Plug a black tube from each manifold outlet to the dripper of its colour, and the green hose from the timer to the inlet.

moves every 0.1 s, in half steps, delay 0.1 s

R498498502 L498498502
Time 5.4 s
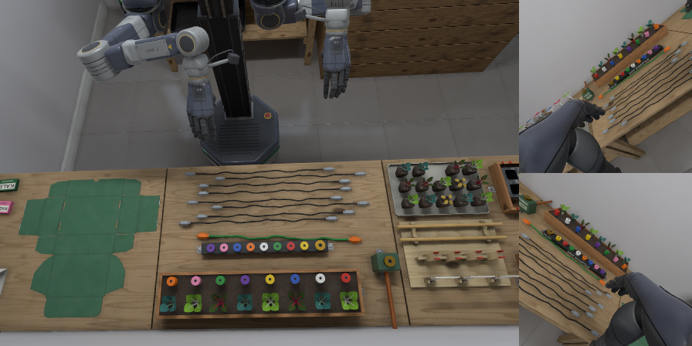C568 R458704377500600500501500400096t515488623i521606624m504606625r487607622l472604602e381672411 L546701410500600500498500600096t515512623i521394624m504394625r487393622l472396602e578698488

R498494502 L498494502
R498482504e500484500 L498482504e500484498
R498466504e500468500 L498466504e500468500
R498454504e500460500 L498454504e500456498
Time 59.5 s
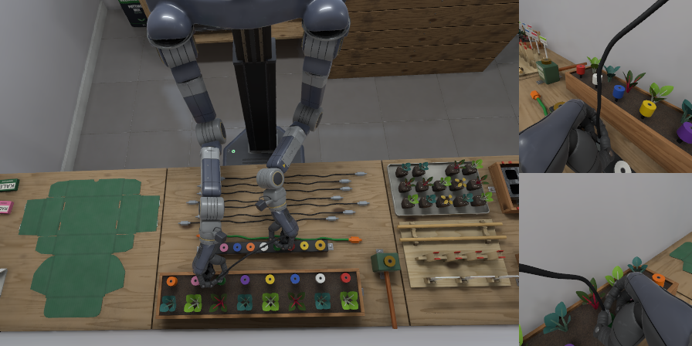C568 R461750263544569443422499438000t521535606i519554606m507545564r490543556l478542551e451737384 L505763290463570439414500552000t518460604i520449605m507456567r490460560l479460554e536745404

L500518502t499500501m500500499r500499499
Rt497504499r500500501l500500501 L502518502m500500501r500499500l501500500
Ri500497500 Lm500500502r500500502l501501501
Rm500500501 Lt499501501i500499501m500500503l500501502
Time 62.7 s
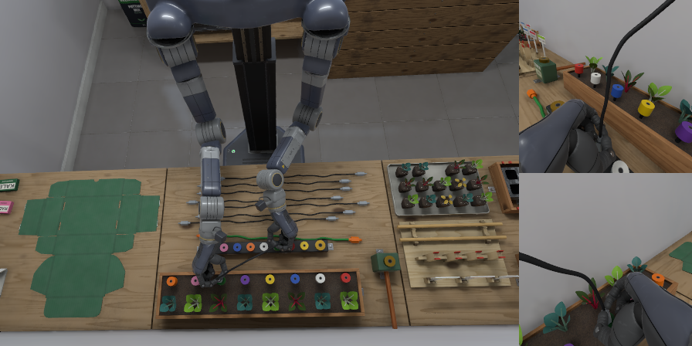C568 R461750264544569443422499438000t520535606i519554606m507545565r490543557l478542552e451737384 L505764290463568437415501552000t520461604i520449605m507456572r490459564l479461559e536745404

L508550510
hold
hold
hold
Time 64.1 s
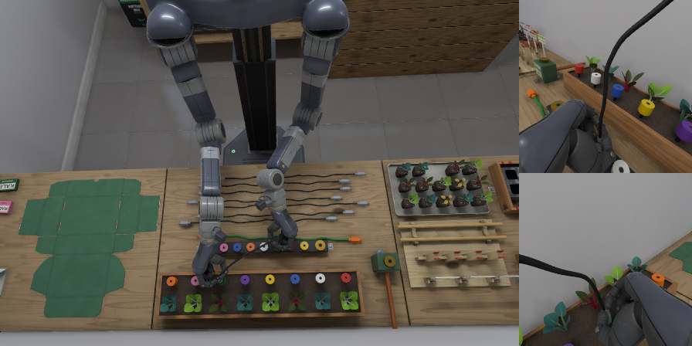C568 R461750264544569443422499438000t520535606i519554606m507545565r490543557l478542552e451737384 L505764290463568437415501552000t520461604i520449605m507456572r490459564l479461559e536745404

L512552512
hold
L512554510
hold
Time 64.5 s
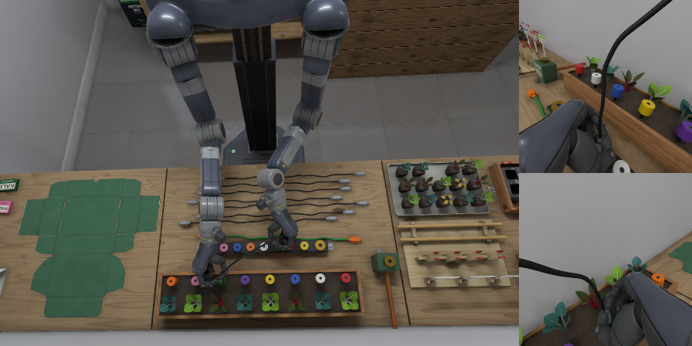C568 R461750264544569443422499438000t520535606i519554606m507545565r490543557l478542552e451737384 L505764290462568437415501552000t520462604i520449605m507456572r490459564l479461559e536745405

hold
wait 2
L512556510
hold
hold
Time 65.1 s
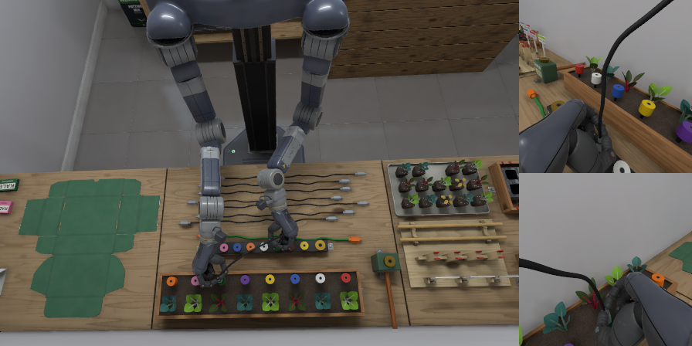C568 R461750264544569443422499438000t520535606i519554606m507545565r490543557l478542552e451737384 L505764290462568437415501552000t520462604i520449605m507456572r490459564l479461559e536745405

L510558510
hold
hold
L508536508i499497503m499500501
L506518504t497504502i499493503r500501501
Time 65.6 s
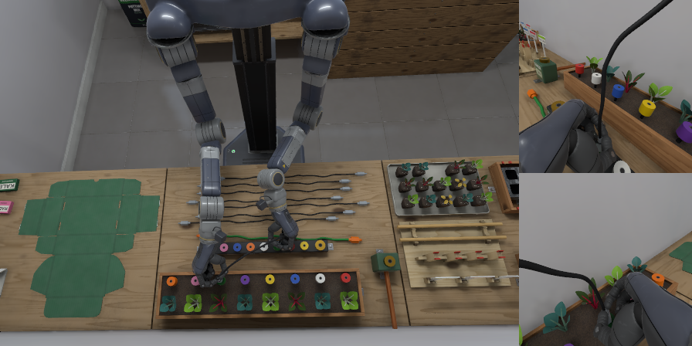C568 R461750264544569443422499438000t520535606i519554606m507545565r490543557l478542552e451737384 L505764290463568437415501552000t520462604i520449605m507456572r490459564l479461559e536745405

L502508502t497507502i498489503m500500502l500500501
L500500500t497508503i498489503r500500502
Rt497505499i500496500m500500499 L500496498t498506502i498491502m500500501
Rr500500499l501500499 Lt499503500i500497500
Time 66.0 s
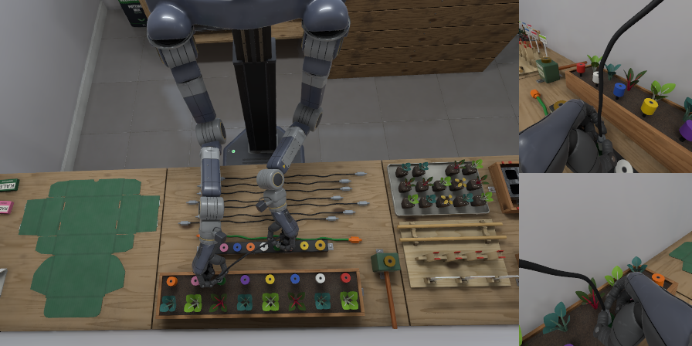C568 R460750263544569443422499438000t520535605i519554606m507545565r490543557l478542552e451737385 L506764290464571440414500552005t518468607i518439608m506456574r490460566l479461559e536745404

L498498500t500501499
Rm500500499 L496498500t500499499
L496498500
L498498500
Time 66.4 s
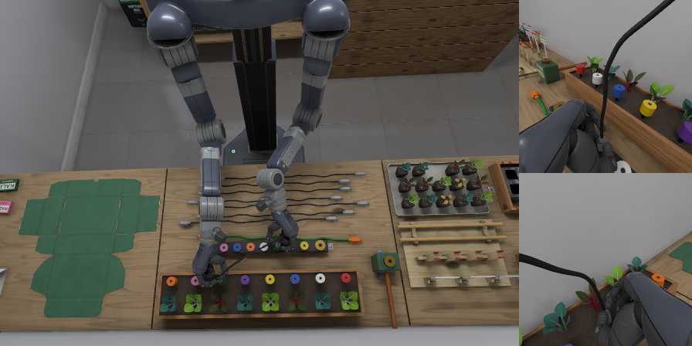C568 R460750263544569443422499438000t520535606i519554606m507545563r490543556l478542551e451737385 L505763290464571439414500552009t517470606i518436608m506456574r490459566l479461560e536745404

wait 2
L500502500
hold
Lt500497500i500504500
L502502500t500496500i500505500
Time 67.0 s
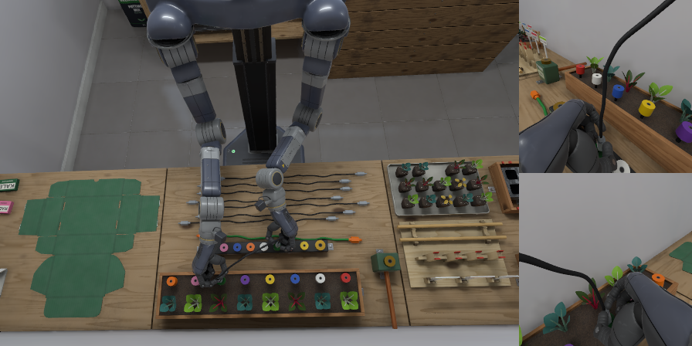C568 R460750263544569443422499438000t520535606i519554606m507545563r490543556l478542551e451737385 L505763290463570439414500552008t517469606i518436608m506456574r490459566l479461560e536745404

L504504502t500496500i500505500
L506504502i500504500
L504504502t500498500
L502506502t500501499i500502499r500500499
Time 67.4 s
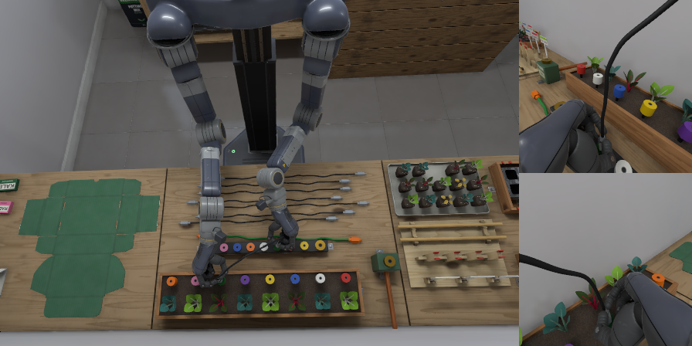C568 R460750263544569443422499438000t520535606i519554606m507545563r490543556l479542551e451737385 L506763291463570439414500552001t517466607i518442608m506457574r490459566l479461560e536745404

L502508500t501495496i502507496m500500498r500500497l500500498
L502512500t501494496i502508495m500500497
L500516500t500493496m500500497r500500497l501500497
Lt500492496i501508495m500500497r500500497
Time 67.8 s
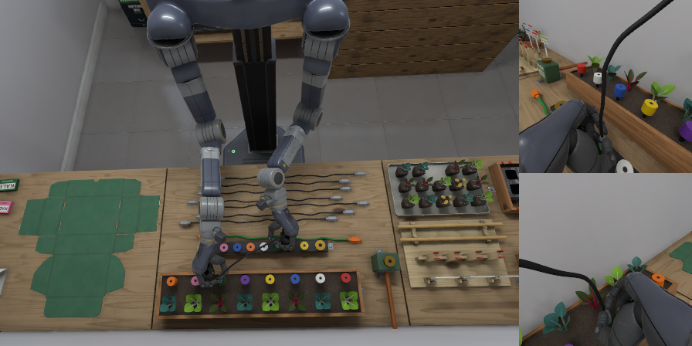C568 R460750263544569443422499438000t520535606i519554606m507545563r490543556l478542551e451737385 L506764291463570439414500552000t519465605i520444607m506456572r490460564l479461558e536745405

Lm500500497l501499497
Lt499490496i501511495m500500497r500500497
Lm500500497l500500498
Li502510496m500500497r500500497l500500498
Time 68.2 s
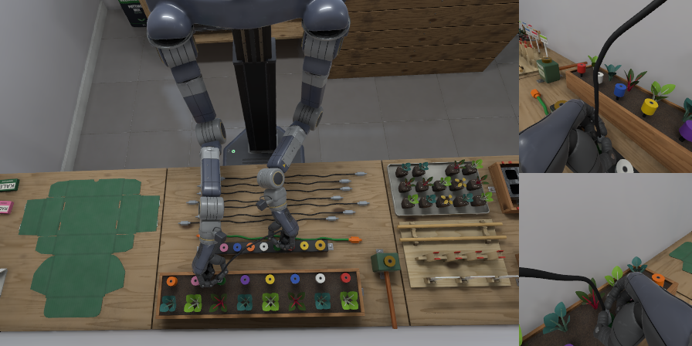C568 R460750263544569443422499438000t520535606i519554606m507545563r490543556l479542551e451737384 L506764291463570439414500552000t519464605i519444607m506456568r491460560l479460555e536745405

Lt500492497i502509496m500500497l500500498
Lt499494498i501507496m500500497r499499497l500499498
Lt499497499i500503498
L502512500t498500501i499501500m500499498l500499499
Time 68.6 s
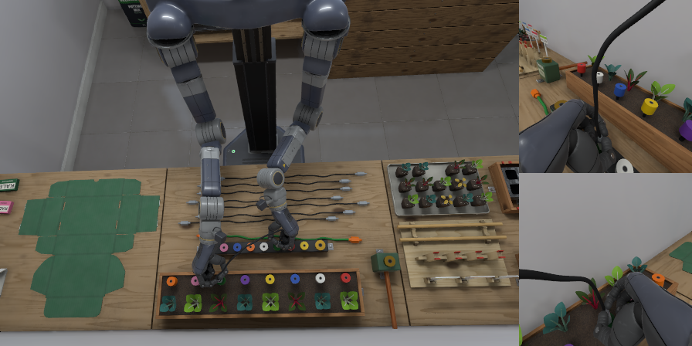C568 R460750263544569443422499438000t520535606i519554606m507545563r490543556l478542551e451737384 L506764291463570439414500552000t519463604i519446606m506456564r490459557l479460552e536745405

L502520502t499501501i500501500m500499500r500498499
L500528502i500501500m500499501r500499501l500499500
L498532498i500501500m500500502l500500501
L496528496m500500503r500500502l500501502
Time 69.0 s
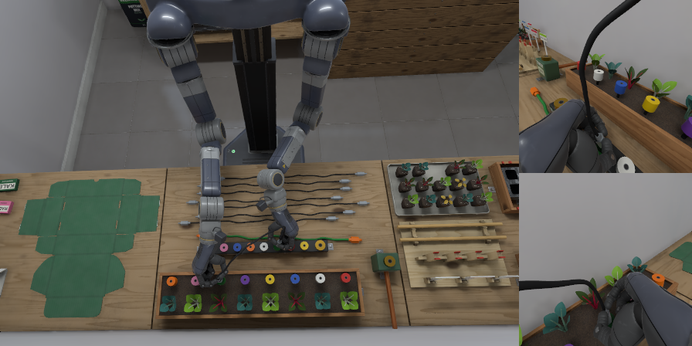C568 R460750263544569443422499438000t520535606i519554606m507545563r490543556l478542551e451737384 L505767291463570439414500552000t519465606i519445607m506455563r490458557l478459552e536745405

L494528496t498500500i499500500m500501504r500501502l501501502
L496528498m500501505r500501503l501501502
Ll501500502
Lt499498499i501502499
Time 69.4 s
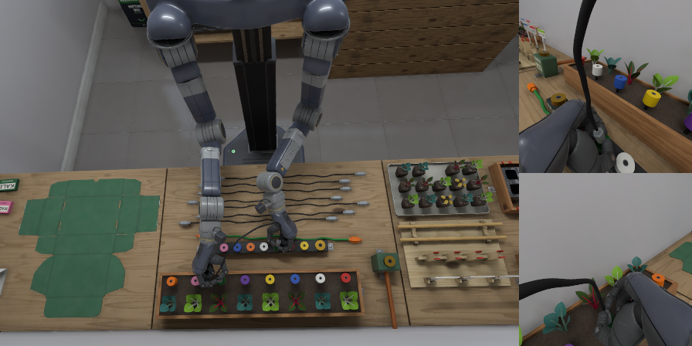C568 R460750263544569443422499438000t520535606i519554606m507545563r490543556l478542551e451737385 L504770290463570439414500552001t518466606i519444608m506456568r490459560l479460555e536745405

Lt499496498i501504498m500500499r500499499l500499500
Lm500499498r500499498l500499498
Lm500500497r500499497
Lt499496499i500503499m500500497l500499498
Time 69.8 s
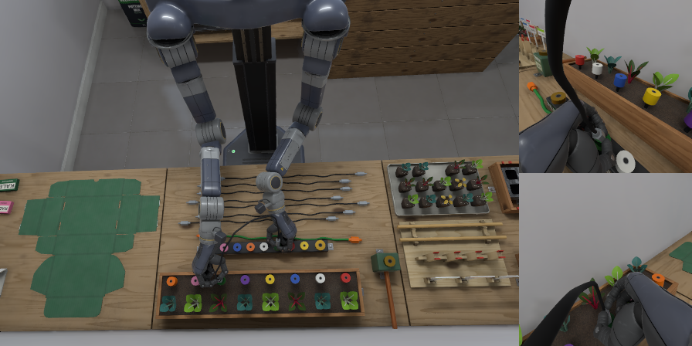C568 R460750263544569443422499438000t520535606i519554606m507545563r490543556l478542551e451737385 L504771290463570439414500552000t518465605i519445607m506456566r490458559l478459553e536745405

Lt499497499m500500498r500499498
Lt499497500i500501500l500500499
Lt499498500m500500501r499500500l500501500
Lt499499500m500500502r500501502l501501501
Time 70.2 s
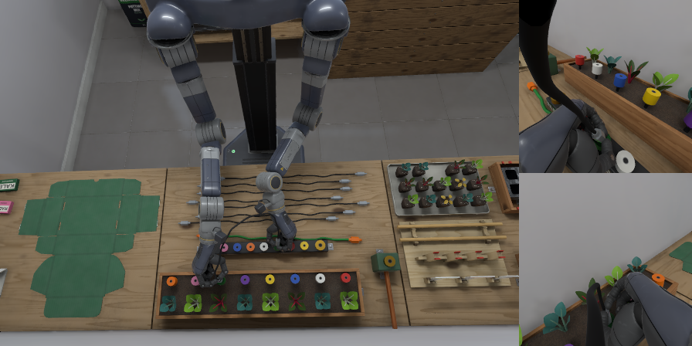C568 R460750263544569443422499438000t520535606i519554606m507545563r490543556l478542551e451737385 L504771290463570439414500552000t518465606i519446607m506456564r490457557l478459552e536745405

Li500500499m500500503r500501503l501501502
Li500500499
Lt499500500i500501500m500500501r499500500
Lt500501500i500501500m500500499r500500498l500500499
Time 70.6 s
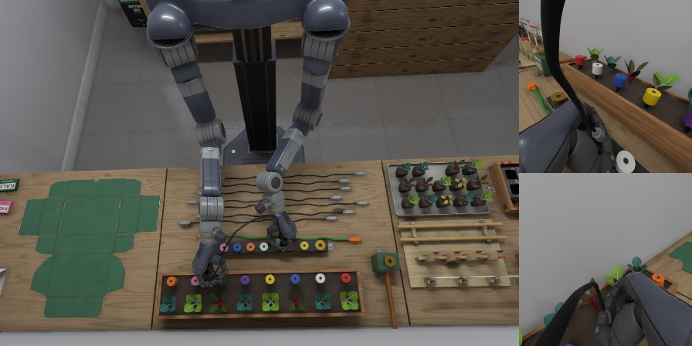C568 R460750263544569443422499438000t520535606i519554606m507545563r490543556l478542551e451737385 L504771290463570439414500552000t518465606i519445607m506456566r490458560l479460554e536745405

L500502498t500502500i500499500
Lt500503500i500497500
Lt500504500i500495500
L500500500t500505501i499492501m500500502r500500502l500500502
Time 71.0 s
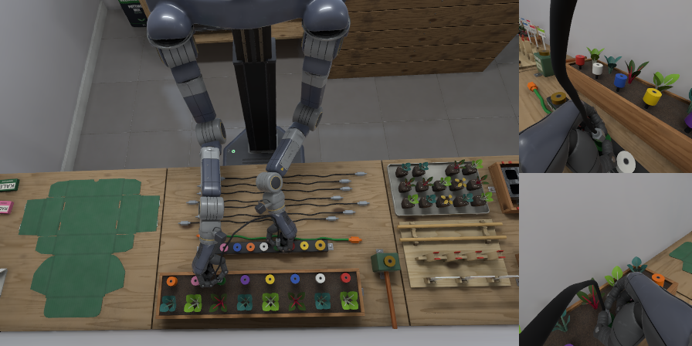C568 R460750263544569443422499438000t520535606i519554606m507545563r490543556l478542551e451737385 L504771290464571439414500551004t518468606i519443607m506456565r490458558l478460553e536745405

L500490500t499504501i498492501m500501505r500502503l500501504
L500474500t499501501i498493501m500500506r500503504
L500466498t499498500i499498500m500500506r500502503l501501504
L502466498i500501500r500500502
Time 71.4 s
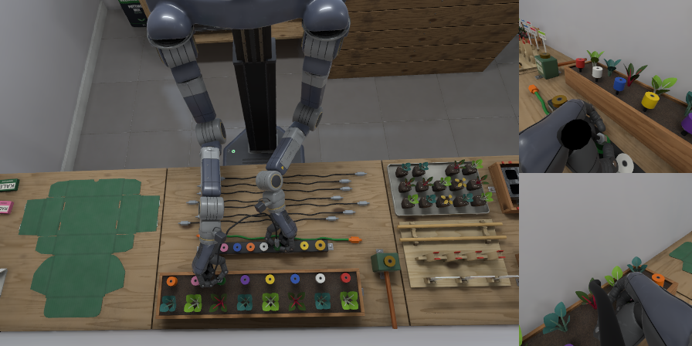C568 R460750263544569443422499438000t520535606i519554606m507545563r490543556l479542551e451737385 L504766291463570439414500552011t518471607i517434608m506456572r490461562l478461557e536745404

L502476500r500500502
Lm500500501r500500502l500500501
Lm500500501r500500502l500500501
L500502498
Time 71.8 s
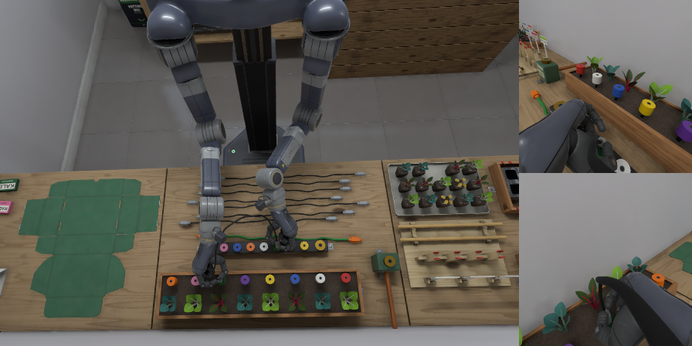C568 R460750263544569443422499438000t520535606i519554606m507545563r490543556l478542551e451737385 L505763291463570439414500552008t517470606i518436608m506457573r490461564l479461559e536745404

Lr500499501
hold
Lt500501500i500499500
L500502500496500498500t500504500i500497500
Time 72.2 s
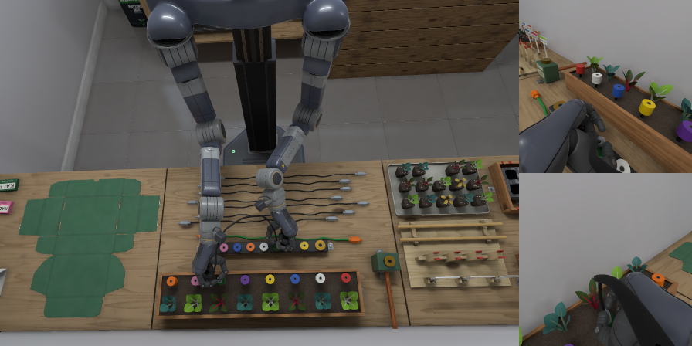C568 R460750263544569443422499438000t520535606i519554606m507545563r490543556l478542551e451737385 L505763291463570439414500552008t517469606i518436608m506457574r490460566l479461559e536745404

L502504500490500496500
L502506500484500494500
L502506502480500492500
L502508502476500490500
